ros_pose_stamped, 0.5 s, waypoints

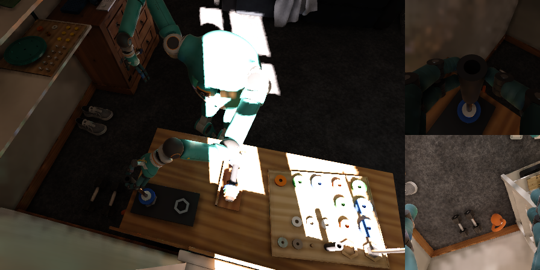R 225 -435 190, 0 -1 -100, 0 100 -1, 126, tips 0 -75 146, 12 74 147, -12 74 147. L 729 42 347, 67 -49 -56, -59 -81 0, 24, tips 0 21 145, 12 -20 146, -12 -20 146. Base. Camera 775 450 1181, -37 -30 -88, -56 83 -4
right_pose: {position: {x: 0.2250, y: -0.4349, z: 0.1899}, orientation: {x: 0.000, y: -1.000, z: 0.005, w: 0.002}}
right_gripper: {position: 0.1261}
right_thumb: {thumb_x: 0.0000, thumb_y: -0.0749, thumb_z: 0.1456}
right_index: {index_x: 0.0115, index_y: 0.0737, index_z: 0.1467}
right_middle: {middle_x: -0.0115, middle_y: 0.0737, middle_z: 0.1467}
left_pose: {position: {x: 0.7289, y: 0.0419, z: 0.3474}, orientation: {x: 0.841, y: -0.273, z: 0.444, w: 0.147}}
left_gripper: {position: 0.0244}
left_thumb: {thumb_x: 0.0000, thumb_y: 0.0212, thumb_z: 0.1451}
left_index: {index_x: 0.0115, index_y: -0.0202, index_z: 0.1461}
left_middle: {middle_x: -0.0115, middle_y: -0.0205, middle_z: 0.1460}
base: {forward: 0.0000, left: 0.0000, turn_left: 0.000}

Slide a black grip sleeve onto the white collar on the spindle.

right_pose: {position: {x: 0.2251, y: -0.4352, z: 0.1889}, orientation: {x: -0.001, y: -1.000, z: 0.000, w: 0.000}}
right_index: {index_x: 0.0115, index_y: 0.0736, index_z: 0.1468}
right_middle: {middle_x: -0.0115, middle_y: 0.0736, middle_z: 0.1468}
left_pose: {position: {x: 0.7289, y: 0.0419, z: 0.2374}, orientation: {x: 0.842, y: -0.272, z: 0.441, w: 0.149}}
left_gripper: {position: 0.0102}
left_thumb: {thumb_x: 0.0000, thumb_y: 0.0067, thumb_z: 0.1399}
left_index: {index_x: 0.0115, index_y: -0.0097, index_z: 0.1433}
left_middle: {middle_x: -0.0115, middle_y: -0.0087, middle_z: 0.1417}
